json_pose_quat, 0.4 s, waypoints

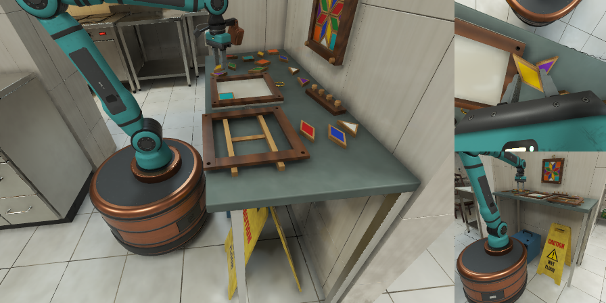R 443 51 926, 0 1 -100, -52 86 1, 39. Camera 396 -921 1232, 4 78 -63, 99 -10 -6
{"arm": {"position": [0.443, 0.051, 0.926], "rotation": [0.000, -0.269, 0.963, 0.005], "gripper": 0.039}}

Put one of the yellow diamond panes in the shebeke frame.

{"arm": {"position": [0.462, -0.077, 0.925], "rotation": [0.000, -0.063, 0.998, 0.001], "gripper": 0.029}}
